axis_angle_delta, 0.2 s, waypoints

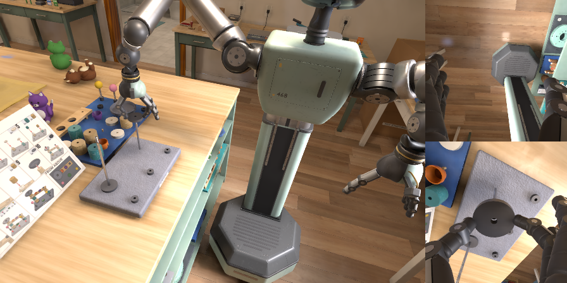R 270 -566 1043, 1 -1 -100, -53 85 -1, 49, tips 0 -37 144, 23 78 145, 0 30 146, -23 78 145. L 415 250 1089, 0 0 -100, 0 -100 0, 126, tips 0 76 145, 23 -74 147, 0 -74 147, -23 -74 147. Base. Camera 987 -59 1611, -75 -20 -63, -31 95 7

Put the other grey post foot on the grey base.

right position: 0.0 0.0 -0.7; rotation: -0.96 -0.27 -0.02 0.4; gripper: 3.4; thumb: 0.0 0.8 -0.1; index: 0.0 0.0 0.0; middle: 0.0 -1.2 -0.3; ring: 0.0 0.0 0.0
left position: 0.0 0.0 0.0; rotation: -0.06 -0.95 -0.30 0.1
base: 0.0 0.0 0.0
